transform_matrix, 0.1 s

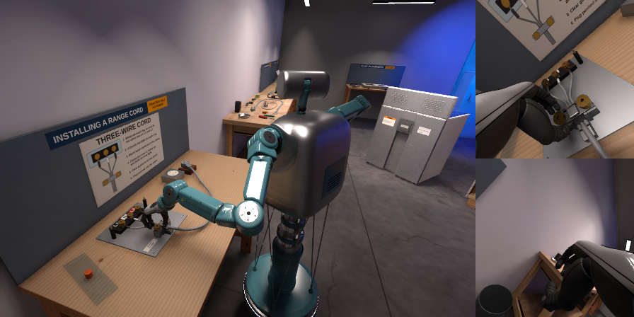R 376 -499 131, 65 2 -76, 76 -16 64, 18, tips 17 23 106, 17 70 108, 6 44 75. L 243 621 61, -1 -1 -100, -79 -61 1, 35, tips 18 -23 124, 23 -72 125, 6 -74 125. Base. Camera -474 868 723, 65 -61 -45, -67 -74 4
right matrix: 0.109 0.756 0.645 0.376 0.988 -0.156 0.016 -0.499 0.113 0.636 -0.764 0.131; gripper: 0.018; thumb: 0.017 0.023 0.106; index: 0.017 0.070 0.108; middle: 0.006 0.044 0.075
left matrix: 0.614 -0.790 -0.008 0.243 -0.790 -0.614 -0.005 0.621 -0.001 0.009 -1.000 0.061; gripper: 0.035; thumb: 0.018 -0.023 0.124; index: 0.023 -0.072 0.125; middle: 0.006 -0.074 0.125
base: 0.000 0.000 0.000

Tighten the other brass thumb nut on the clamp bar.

right matrix: 0.109 0.756 0.645 0.376 0.988 -0.156 0.016 -0.499 0.113 0.635 -0.764 0.132; gripper: 0.019
left matrix: 0.869 -0.495 0.001 0.245 -0.495 -0.869 -0.002 0.621 0.002 0.001 -1.000 0.061; thumb: 0.015 -0.023 0.124; middle: 0.006 -0.072 0.125
